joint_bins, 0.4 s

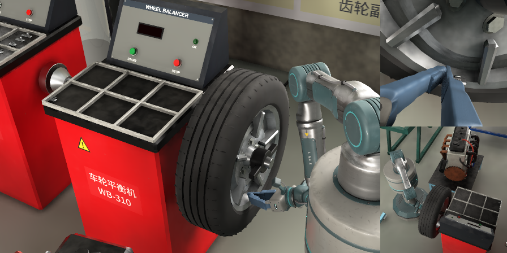R joints 46 102 103 135 84 -10, 445 -179 455, 92 6 -39, 0 -99 -14, 0. Torso joints 107. Camera -185 1064 1833, 45 -66 -61, -85 -52 -7

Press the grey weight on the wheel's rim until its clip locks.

131 128 125 125 125 129 0 128
